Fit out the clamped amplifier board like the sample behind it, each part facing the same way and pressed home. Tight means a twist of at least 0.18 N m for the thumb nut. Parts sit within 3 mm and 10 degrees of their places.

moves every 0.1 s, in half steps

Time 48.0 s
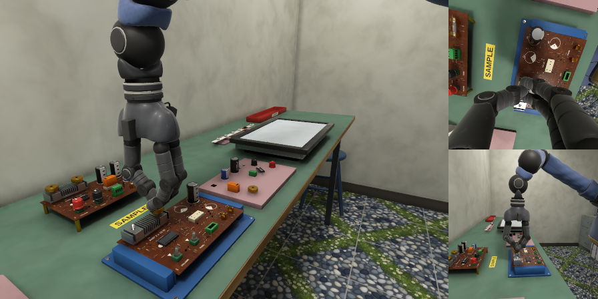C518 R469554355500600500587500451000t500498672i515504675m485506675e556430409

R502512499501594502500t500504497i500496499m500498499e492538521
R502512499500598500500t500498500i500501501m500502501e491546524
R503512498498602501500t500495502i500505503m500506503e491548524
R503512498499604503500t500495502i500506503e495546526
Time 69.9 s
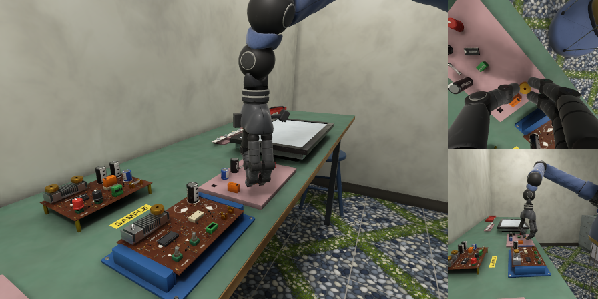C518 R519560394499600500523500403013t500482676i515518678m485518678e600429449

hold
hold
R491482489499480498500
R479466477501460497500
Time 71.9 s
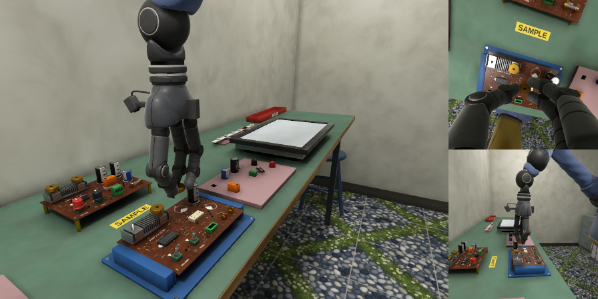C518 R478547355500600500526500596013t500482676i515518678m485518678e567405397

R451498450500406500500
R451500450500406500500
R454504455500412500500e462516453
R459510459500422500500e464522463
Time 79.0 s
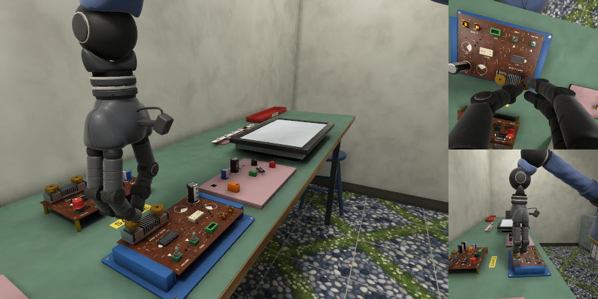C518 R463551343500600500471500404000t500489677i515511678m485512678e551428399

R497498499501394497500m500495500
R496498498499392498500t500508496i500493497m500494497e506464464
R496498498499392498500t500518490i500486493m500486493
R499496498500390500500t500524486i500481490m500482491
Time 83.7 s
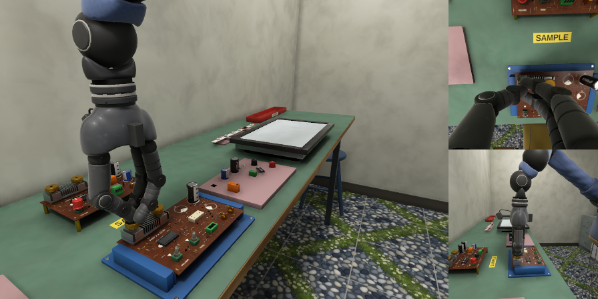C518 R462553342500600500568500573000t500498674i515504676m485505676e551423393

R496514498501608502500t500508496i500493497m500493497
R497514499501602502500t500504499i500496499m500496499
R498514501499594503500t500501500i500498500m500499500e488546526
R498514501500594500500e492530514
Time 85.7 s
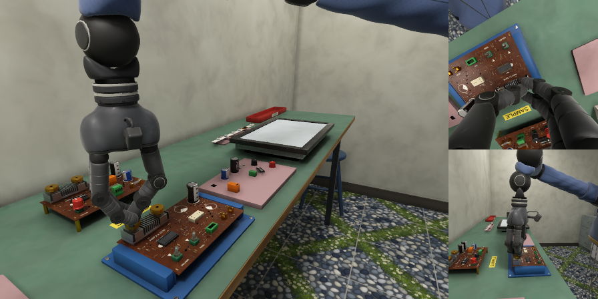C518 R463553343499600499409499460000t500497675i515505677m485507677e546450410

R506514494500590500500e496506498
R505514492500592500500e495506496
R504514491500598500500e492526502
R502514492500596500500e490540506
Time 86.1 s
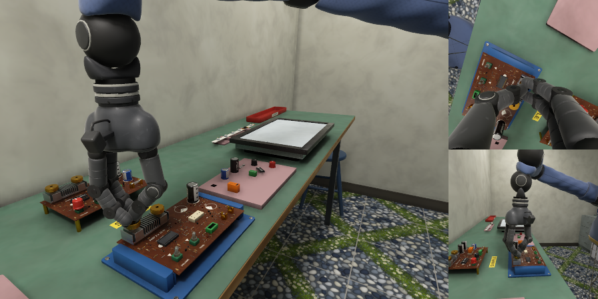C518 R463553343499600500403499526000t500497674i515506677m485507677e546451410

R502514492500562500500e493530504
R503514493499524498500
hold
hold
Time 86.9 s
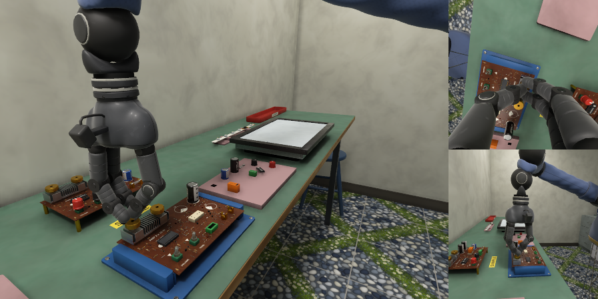C518 R464551342500600500403500526000t500496675i515506677m485507677e547447408

R501494502501400497500
R499498503499396498500t500502499i500497499m500497499e506470487
R499500503499396498500t500505498i500495498m500495498
R501496502500398500500i500495498
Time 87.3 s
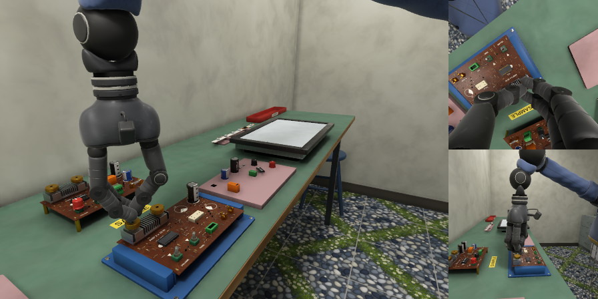C518 R463551343501600500412500453000t500496675i515505677m485506677e549439405

R500498500500398500500t500504499i500496499m500496499e505466481
R498498501502398499500t500498501i500501500m500501500
R497498499501396497500
R497498499501400497500t500497500i500501500m500501500
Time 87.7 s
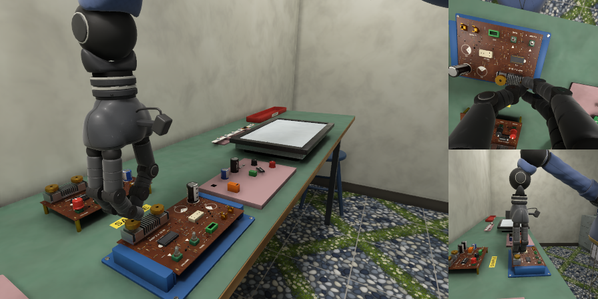C518 R463551343501600500466500406000t500495675i515506677m485507677e550432400

R498498501499408498500t500498500
R500498500500412500500t500499500i500499500m500499500
R500498500500410500500
R496496498500402500500
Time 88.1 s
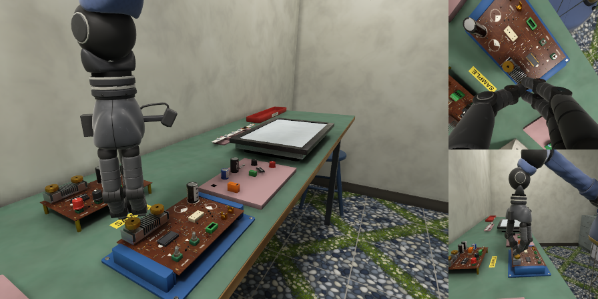C518 R462551343500600500531500405000t500494675i515506677m485507677e551426396

R498498497501394497500
R497498495501390497500e505462457
R499498494499388498500
R500498496500388500500e508460458
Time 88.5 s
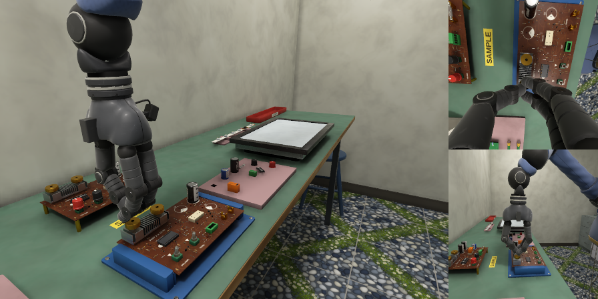C518 R462551343501600500590499456000t500494675i515506677m485507678e552418388

R501498497500388500500i500501500
R501498497500388500500
R501498497499388498500e508466451
R502498496499394498500
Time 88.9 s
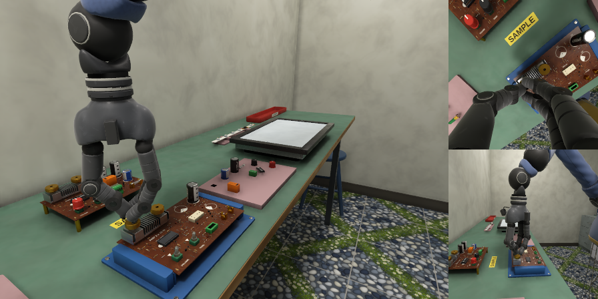C518 R462551342500600500594500534000t500494675i515506677m485507678e554409378

R502496496500406500500e505484474
R502498496500412500500e500502500
R503498498500414500500e498502501
R503498498500414500500e498502504
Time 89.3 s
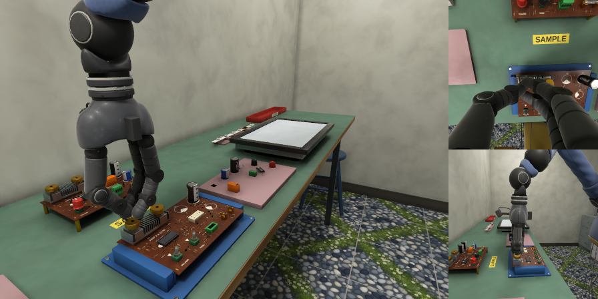C518 R462551342500600500555500584000t500494675i515506677m485507678e556406374

R505498497500416500500e498504504
R505498497501416497500e498506504
R503498498501414497500e498502497
R503498498500414500500e497502499
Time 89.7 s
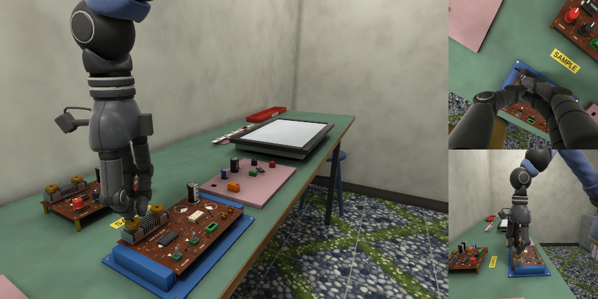C518 R463551341500600500496500600000t500494675i515506677m485507678e556406374

R504498500500416500500e498504508
R504496500500416500500e499502503
R503500501501420497500e496504498
R502510499502448499500i500499500e491514505
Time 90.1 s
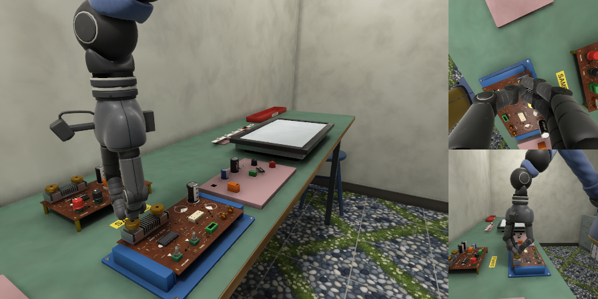C518 R463551342500600500442500582000t500494675i515506677m485507678e556405374

R502520499500480500500e487524517
R502520499e487524517
R503514498500508500500
R501516497500546500500t500511494i500491496m500491496
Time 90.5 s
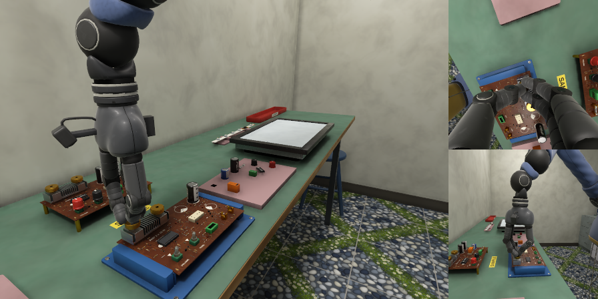C518 R463553342499600500443500582000t500494675i515505677m485507677e555408377

R501516497500588500500t500523487i500482491m500481491
R500516496500610500500t500529482i500477487m500476487
R499514494498614501500i500477488
R499514494499614503500t500527483
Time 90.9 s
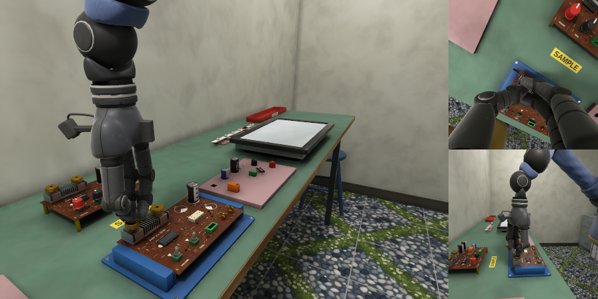C518 R463553342499600500516500599000t500498673i515504676m485504676e553416386

R499512494499616503500
R497512495500614500500
R495512496498612501500m500478489e483554534
R495512496499610503500t500523486i500480490m500481491
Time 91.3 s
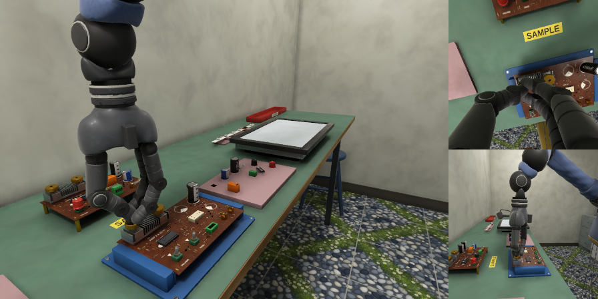C518 R462553342500600500582500557000t500498673i515504676m485505676e550425394

R496512498499610503500t500520489i500482492m500483493
R497512499499610503500t500517491i500485493m500486494
R497514499500606500500t500514493i500488495m500488495e488538519
R498514501500598500500t500511495i500490496m500491496e490528511
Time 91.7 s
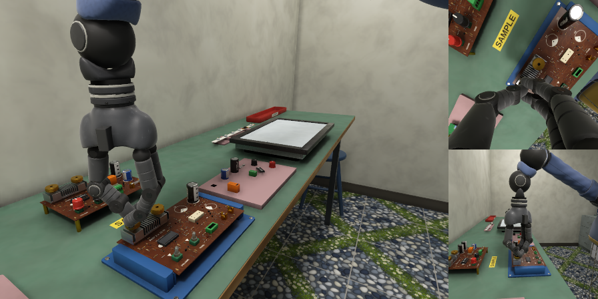C518 R462553342500600500599500486000t500498674i515504676m485505676e549433399

R498514501501594502500t500507497i500493498m500494498
R500514500501596502500t500503499i500496499m500497499
R501514502501602502500t500500501i500499500m500499500
R501514502501606502500
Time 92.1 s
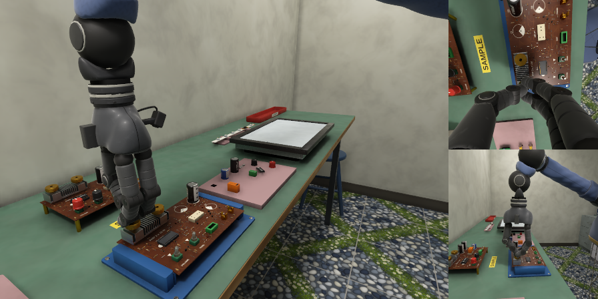C518 R462553343500600500567500426000t500497674i515505677m485506676e547439403

R503514501501606502500i500498500e493548523
R504514500499606503500e491546520
R504514500501606502500m500498500e493544520
R506514499500606500500e492546519
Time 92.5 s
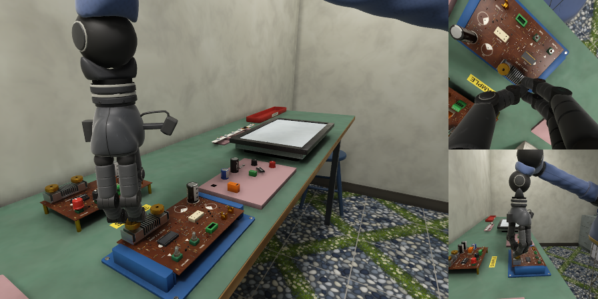C518 R462553343500600500498500400000t500497675i515505677m485506677e546447407

R506514499500600500500t500503499i500496499m500496499e493544516
R506514499500594500500e494538513
R505514497500592500500t500502499i500497499m500497499e499508503
R507514496500596500500t500501500i500498500m500498500e499508503
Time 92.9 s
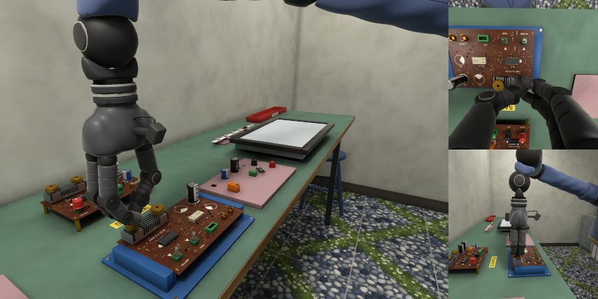C518 R463553343500600499436500423000t500497675i515505677m485506677e546451409

R507514496501598502500e497522507
R507514496500598500500e498512504
R506514494500596500500e499502498
R506514494500592500500e496514500
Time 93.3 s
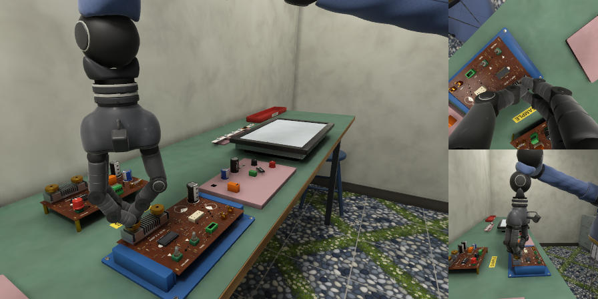C518 R463553343500600500402499481000t500497675i515505677m485507677e546450409

R505514492500590500500e492534507
R503514493500590500500t500499500i500499500m500499500e491538508
R503514493500588500500m500498500e492526502
R503514493500560500500t500501500i500498500e497508499
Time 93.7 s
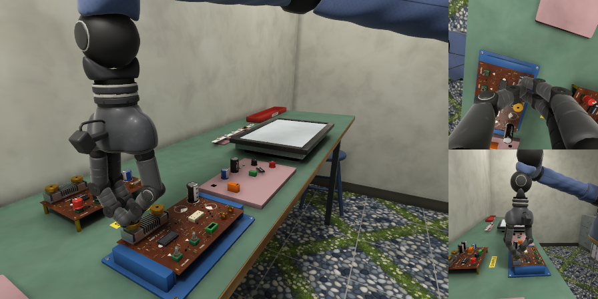C518 R463554342499600500409499541000t500496674i515505677m485507677e545454410

Rt500503499i500496499m500496499
Rt500504499
Rt500503499
R504512495m500495498
R504500495t500504498e501486495
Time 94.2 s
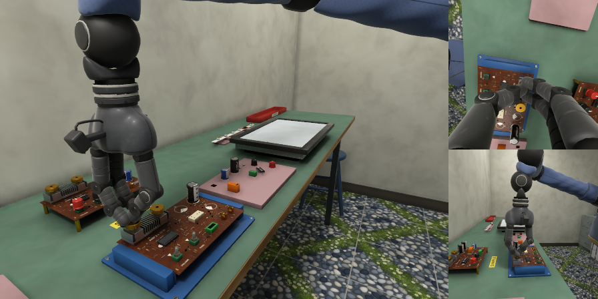C518 R463553342499600500411499545000t500497675i515505677m485507677e546453410

R504484495499496498500i500495498e509458488
R503482498499464498500m500495498e510452485
R503486501499426498500e509460488
R501494502501402497500t500505498i500494498m500494498e506466487
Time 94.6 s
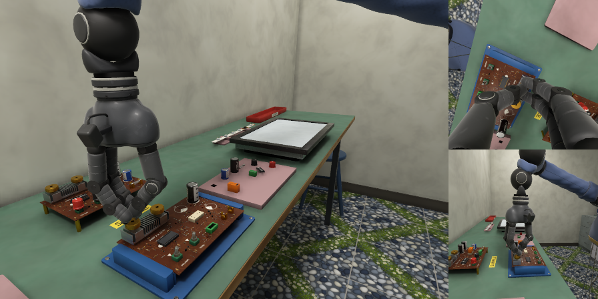C518 R464551342500600499401500511000t500496675i515505677m485506677e547444407

R499498503502396499500t500506497i500493497
R499498503500396500500e504468484
R501498502499398498500t500504498i500495498m500496498
R501498502499396498500t500503498i500496498m500497498e507464480
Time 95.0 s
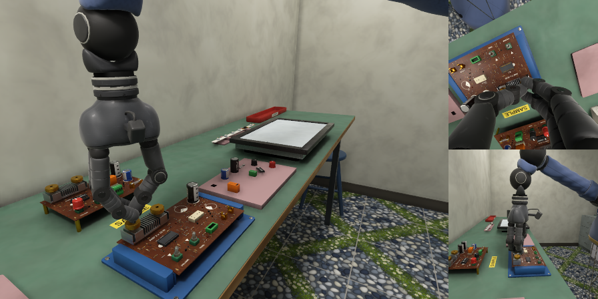C518 R463551343500600500420500441000t500496675i515505677m485506677e549437404

R498498501501402497500t500499500i500499500m500499500
R498498501502408499500t500497501i500501501m500502501
R497498499500412500500i500501500
R498498501500408500500i500501500m500501500
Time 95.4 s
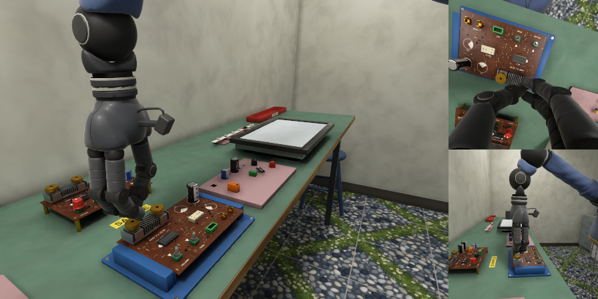C518 R463551343500600500474500403000t500495675i515505678m485507678e550430399

R497498499499400498500
R499498498501394497500t500498500
R496498498502392499500
R498498497500392500500
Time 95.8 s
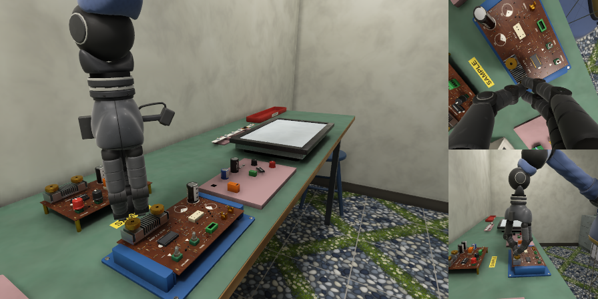C518 R462551343500600501548500412000t500494675i515505677m485507677e551423393

R499498498499390498500e508462463
R499498498499388498500
R500498496500386500500
R501498495500386500500m500499500e506464452
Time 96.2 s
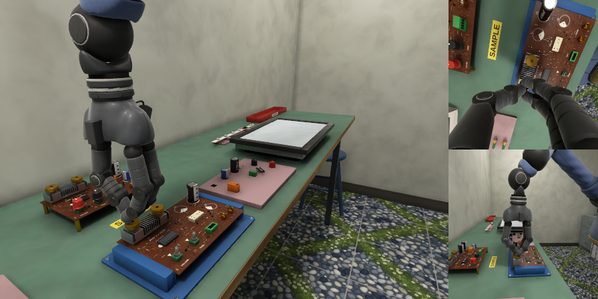C518 R462551343500600500597500475000t500493675i515506678m485507677e553415385

R500496496502388499500
R501496495502388499500
R502498496499394498500
R503498498499404498500e502492487
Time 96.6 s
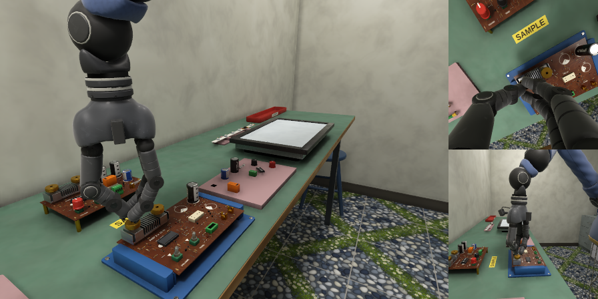C518 R462551342500600501587499550000t500493675i515506678m485507678e555407374

R503498498500412500500e498502501
R503498498500414500500e497508511
R503498498499414498500t500501500e497506507
R504498495499416498500e497506507
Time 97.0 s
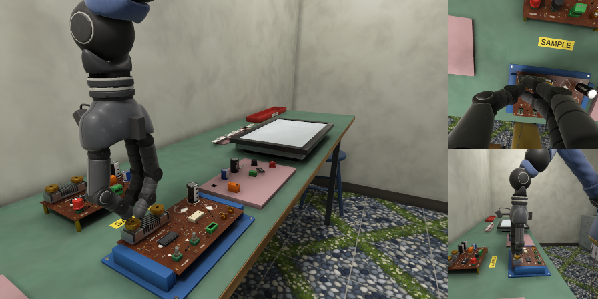C518 R462551342500600500541500591000t500493675i515506678m485507678e556407375

R503498498500414500500e498500497
R503498498502414499500e498502501
R503498498502414499500e498506504
R503498498499414498500e498504504
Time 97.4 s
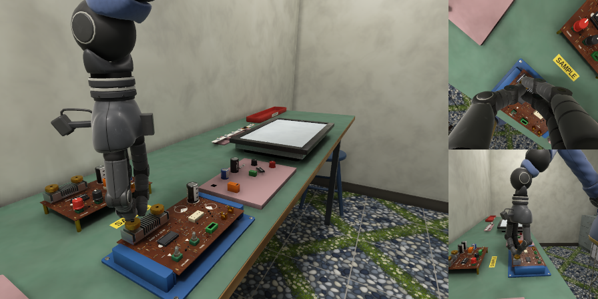C518 R463551341500600500481500598000t500494675i515506678m485507678e556406375

R504498500499414498500e500500500
R504498500502420499500e498504504
R504510500502450499500
R502520499500480500500i500499499e485526518
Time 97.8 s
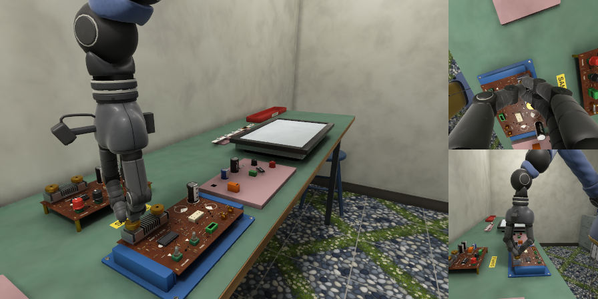C518 R463553342500600500439500579000t500494675i515506678m485507678e556406375

R502520499e485530525
R501514497500508500500t500501500e486530527
R501516497500546500500t500503500i500498500m500498500e485538533
R498516497498588501500e482546544
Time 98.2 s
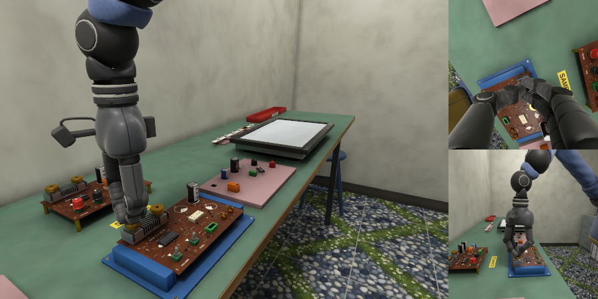C518 R463553342500600500456500590000t500494675i515506677m485507677e554411380

R498516497498610501500e480554549
R496516498501614502500t500504499i500497499m500498499
R496516498501614502500
R496516498501612502500
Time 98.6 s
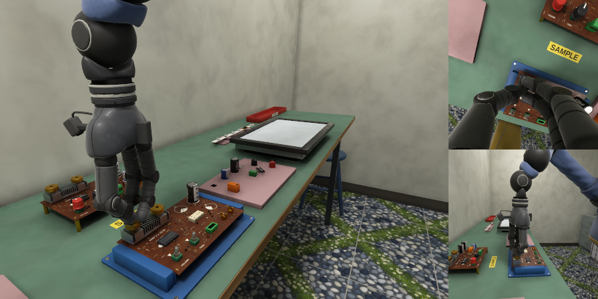C518 R462553341500600500534500594000t500495675i515506677m485507677e552419389

R497516499501610502500
R498516501501610502500
R498516501501610502500
R499516503501604502500
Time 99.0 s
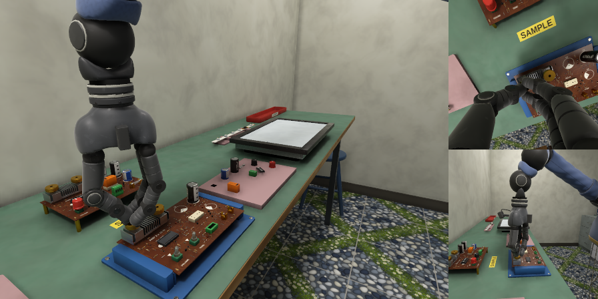C518 R462553342500600500590500543000t500495675i515506677m485507677e549429397

R499516503500596500500e490536518
R501516502500594500500e491528512
R502516503501600502500e490538518
R504516502501606502500e489548525
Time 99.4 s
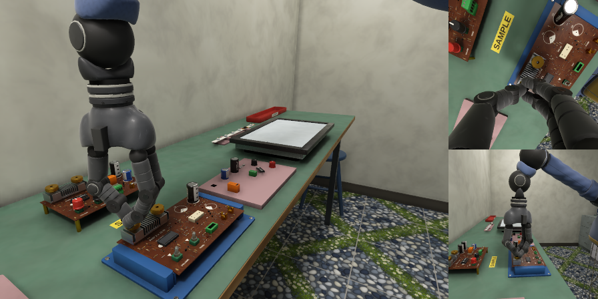C518 R462553342499600500597500476000t500495675i515506677m485507677e548435401

R504516502500608500500e488552523
R504516502500606500500e489548521
R505514501500606500500
R505514501500606500500
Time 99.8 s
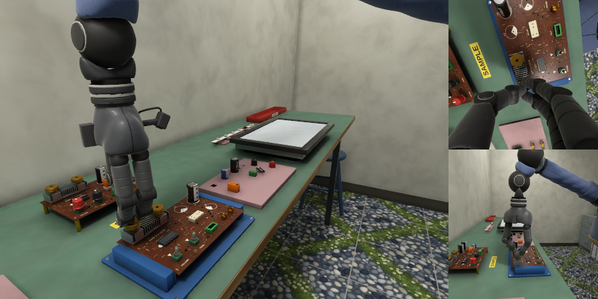C518 R462553343500600500554500416000t500495675i515506677m485507677e547442405

R507514500500606500500
R506514499500606500500
R508514498500606500500
R508514498500602500500e493538511
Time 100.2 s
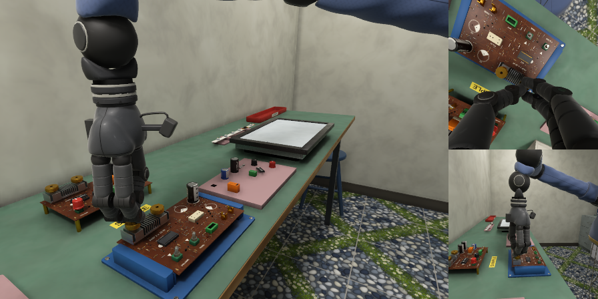C518 R462554344500600500483500402000t500495675i515506677m485507677e546451409

R507514496500596500500e497512502
R507514496500592500500e499500498
R507514496500590500500e498514504
R506514494500590500500e498514504
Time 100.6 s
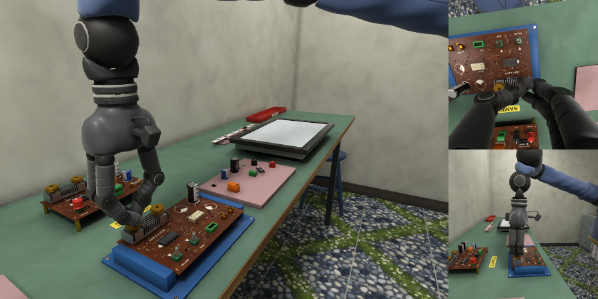C518 R463554343500600500427500432000t500495675i515506677m485507677e546451409

R506514494498592501500t500502499m500497499e498504501
R507514491498596501500t500503499i500496499m500496499e498512504
R505514492500598500500t500504499e491534505
R504514491500598500500t500505498i500495498m500495498e492528502
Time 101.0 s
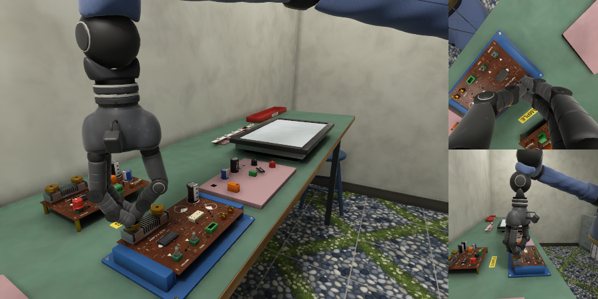C518 R463554343500600500400500493000t500495675i515506677m485507677e546452410

R504514491500594500500e499502498
R502514492500590500500t500506497i500494498m500494498e497506499
R502514492500562500500t500507497i500493498e494520501
R501514495500528500500m500493498e494520501
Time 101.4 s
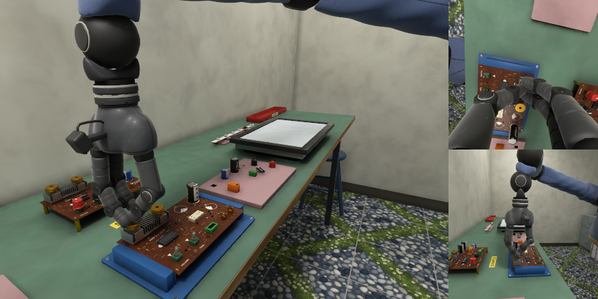C518 R463554343500600500410500544000t500496675i515506677m485507677e546452410

Rt500508496i500492497e496514500
Rt500509496m500492497
Ri500491497m500492497
R503500493t500510495m500491496e501486495
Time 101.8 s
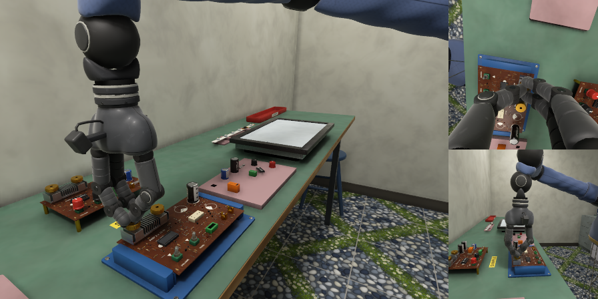C518 R463554342500600500410500544000t500496674i515505677m485506677e546453410

R503486493500498500500t500511495i500490496e509458488
R504482495500468500500m500491496e510452485
R508484498500428500500e510460489
R509494499501402497500t500510495i500491496e510462489
